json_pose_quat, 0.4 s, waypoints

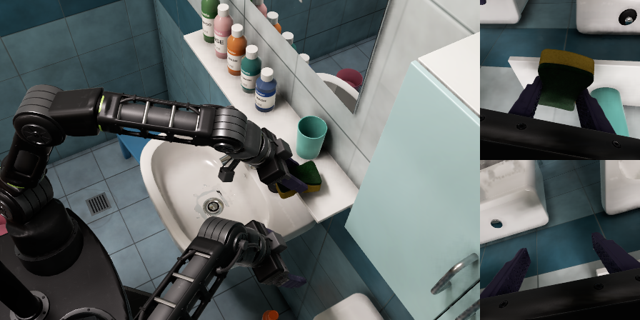R 507 -244 1090, 55 -5 -84, 9 100 0, 92. L 614 -103 1144, 58 -15 -80, 26 97 0, 48. Camera 212 -549 2028, 29 50 -81, 87 -48 1
{"right": {"position": [0.507, -0.244, 1.090], "rotation": [0.286, 0.042, 0.957, -0.012], "gripper": 0.092}, "left": {"position": [0.614, -0.103, 1.144], "rotation": [0.312, 0.125, 0.941, -0.039], "gripper": 0.048}}

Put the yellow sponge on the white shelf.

{"right": {"position": [0.506, -0.245, 1.090]}, "left": {"position": [0.666, -0.116, 1.129], "rotation": [0.316, 0.125, 0.940, -0.040], "gripper": 0.046}}
